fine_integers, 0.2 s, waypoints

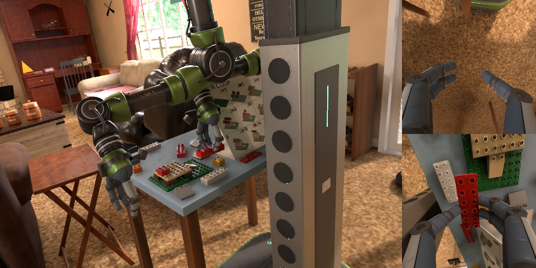R 150 139 94, 4 -1 -100, 99 -14 4, 25, tips 0 -21 144, 12 21 146, -12 21 146. L 71 500 80, 0 0 -100, -100 0 0, 42, tips 0 30 145, 12 -29 146, -12 -29 147. Base. Camera -550 734 462, 74 -59 -33, -65 -75 -13
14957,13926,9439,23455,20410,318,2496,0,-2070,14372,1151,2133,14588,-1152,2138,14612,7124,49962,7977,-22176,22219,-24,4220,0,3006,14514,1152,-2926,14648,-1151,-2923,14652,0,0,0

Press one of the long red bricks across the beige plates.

14961,13904,7065,23458,20410,328,996,0,680,13140,1152,-421,13578,-1152,-514,13517,7127,49936,5628,-22164,22224,-15,4248,0,2931,14441,1151,-2889,14577,-1151,-2954,14658,16,3,0
